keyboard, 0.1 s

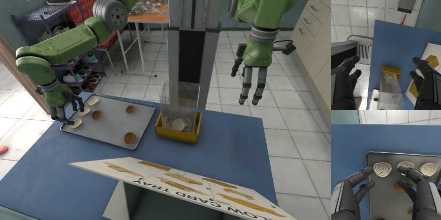R -415 499 455, 1 100 1, 22 -1 97, 54, tips 19 -35 147, 18 35 147, -18 35 147, -18 -35 146. L 232 339 411, 0 100 0, -11 0 -99, 120, tips 19 68 146, 18 -68 147, -18 -68 147, -18 68 146. Base. Camera 555, -4 73 68, 100 5 0

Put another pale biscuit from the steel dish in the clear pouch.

R> f4
